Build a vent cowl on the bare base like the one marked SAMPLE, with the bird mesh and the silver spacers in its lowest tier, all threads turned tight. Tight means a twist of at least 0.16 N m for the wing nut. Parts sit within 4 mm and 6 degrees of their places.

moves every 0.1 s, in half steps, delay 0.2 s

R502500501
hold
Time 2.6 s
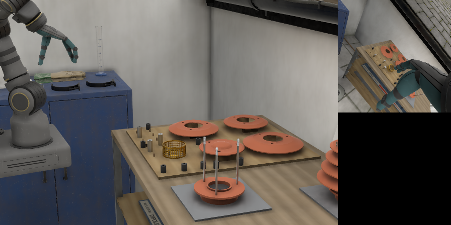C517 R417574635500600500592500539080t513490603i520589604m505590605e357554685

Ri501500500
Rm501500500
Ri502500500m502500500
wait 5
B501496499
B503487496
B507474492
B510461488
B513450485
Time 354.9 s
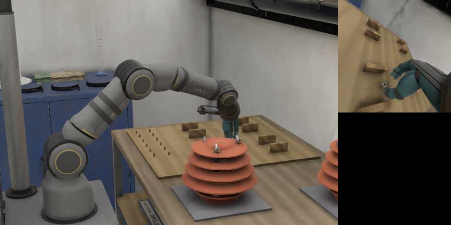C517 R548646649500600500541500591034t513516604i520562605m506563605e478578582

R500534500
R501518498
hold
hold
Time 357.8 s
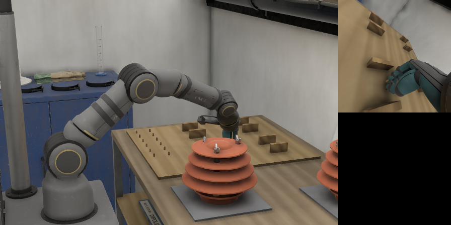C517 R548653650500600500540500591008t513526604i520545605m506547605e480580583

hold
Rm500495498
hold
R501496498
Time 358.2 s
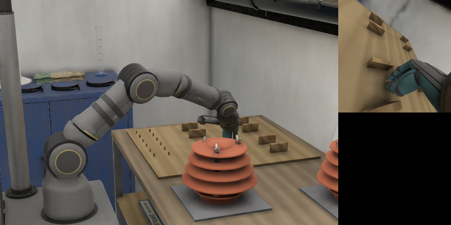C517 R548653650500600500540500591007t513527604i520545605m505547605e480580583

R501482498498498499500
R499464496
R494442481500492500500
R485428462500484500500
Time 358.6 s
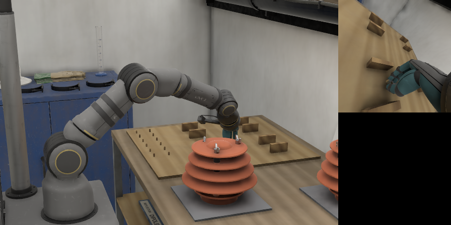C517 R548652650500600500540500592007t513527604i520545605m505547605e479580583

R475424429500472500500
R466428405499462502500
R459432386499456502500t500511497i499495498m500494497
R455434378499452502500t500512496i499494498m500493497e462460443
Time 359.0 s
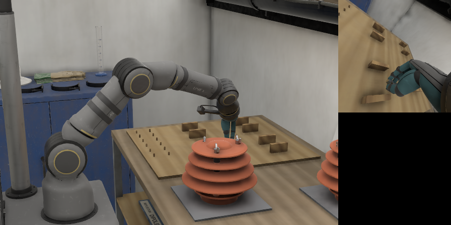C517 R546642643501600500532500595007t513527604i520545605m505547605e477576579

R453434373500450500500t501514496
R453434373500448500500m499492497
R453436371499448502500i498494497
R453436371499448502500m499492496
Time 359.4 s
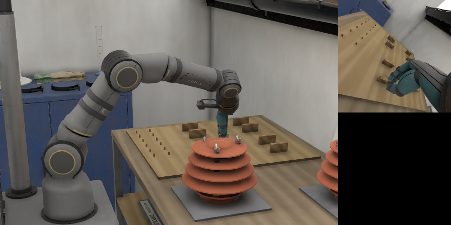C517 R539631625501600499507501600006t512527604i520544605m506548605e471569570

R453436371499448502500
R453436371499448502500
R455436374499448502500
R455438378499450502500
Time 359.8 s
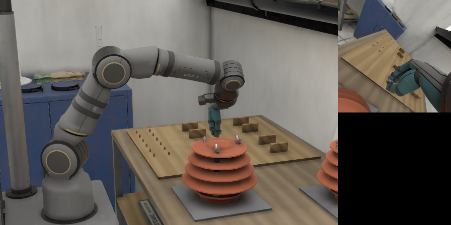C517 R532622606501600500480500598006t513527604i519544604m505547605e465565563

R461444393499456502500
R468456410499464502500
R478476438499474502500
R487496462
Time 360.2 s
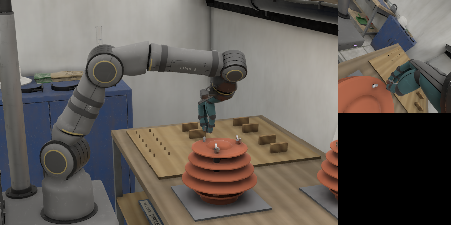C517 R525611586501600500454500589006t513527604i519544604m505547605e461563559

R495506482t500511496i499495498m500494497
Rt500509497i499497499m500495498
hold
hold
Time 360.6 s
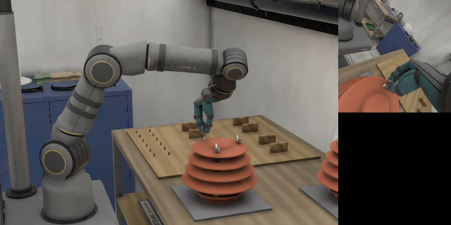C517 R523611581500600500448500585006t512527604i519544604m506547605e461563558

hold
hold
hold
hold
hold
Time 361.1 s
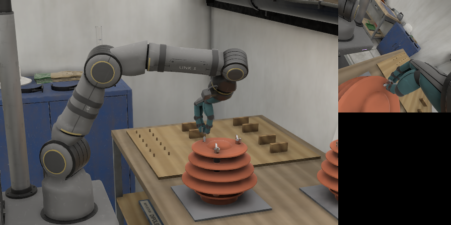C517 R523611581500600500448500585007t512527604i519545605m506547605e461564558

hold
R500500500
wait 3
R499504502
R497508503
R497512503
R497514503
R499514502
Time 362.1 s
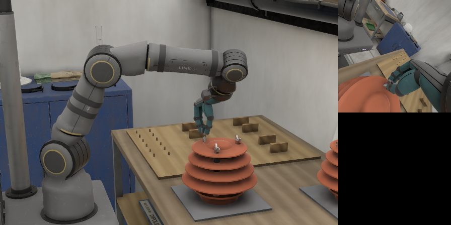C517 R523612582500600500448500585007t512527604i519545605m506547605e461563558

R500516500
R500516500
R501516498
R500512500
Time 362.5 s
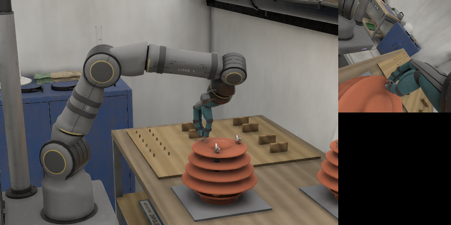C517 R522614582500600500448500585007t512527604i519545605m506547605e461563558

hold
hold
R500500500
Rt501510497m499494497
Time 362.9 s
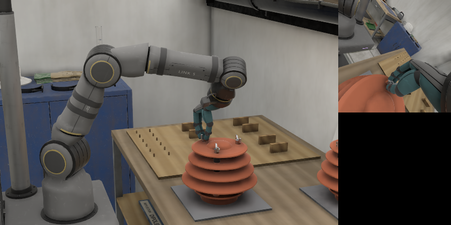C517 R522616582500600500448500585007t512526604i519545605m506547605e461563558

Rt501512496i500496498m499493496
Rt501510497i500497499m499494497
R500500500500514500500
R502502501498536499500
R501502503498570499500
R503502503498602499500
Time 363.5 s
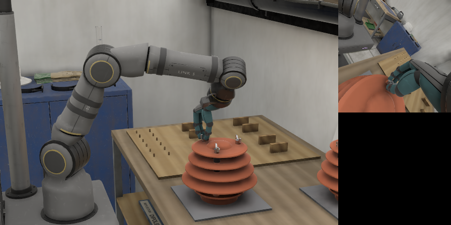C517 R522616582500600500450500587007t512526604i520544605m505547605e461563558

R503500503500626500500
R504500501500640500500t500512497
R504500501503646499500t500513496i499496499m500494497
R504502499501646498500t501515495i499496498m500493497
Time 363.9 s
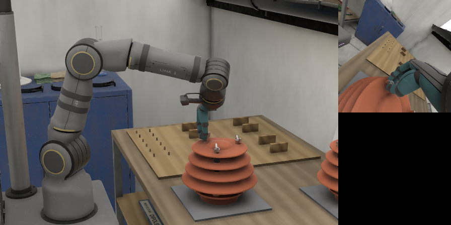C517 R523616582500600498501502600007t513526604i520544605m505547605e451559561

R504500499503632499500
R504500499501610498500
R504500499503576499500
R503502499500544500500
